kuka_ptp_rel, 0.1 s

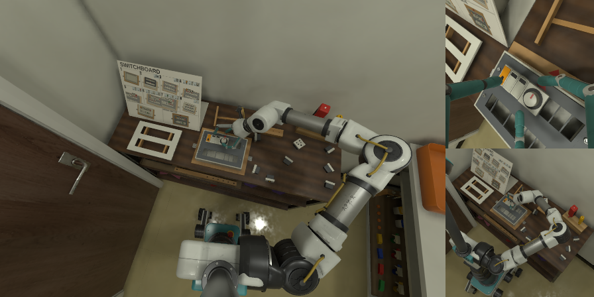R joints 123 38 -124 105 -58 38 -34, 550 37 106, 11 54 -83, -11 -83 -55, 63, tips 0 -38 199, 33 19 200, -33 19 200. Torso joints 237. Base. Camera 162 -7 953, 36 4 -93, 9 -100 -1

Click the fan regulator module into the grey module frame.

PTP_REL {A1 -0.86, A2 -4.32, A3 2.73, A4 -3.65, A5 -3.45, A6 7.56, A7 3.42}
GRIP(63.3)
SET_torso({t1 -2.4})
SET_base({forward 0.1, left 0.3, turn_left -0.02})
